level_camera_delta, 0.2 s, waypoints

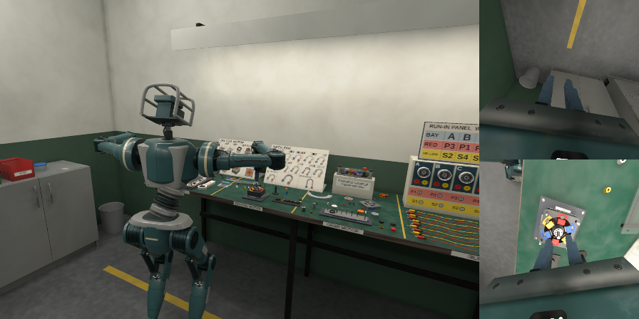R 114 489 1529, -1 100 4, -3 -4 100, 26. L -819 482 1857, -21 96 15, -48 3 -87, 22. Base. Camera 611, 0 23 97, 100 -2 0

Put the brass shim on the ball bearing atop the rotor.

R500496500 L500500500
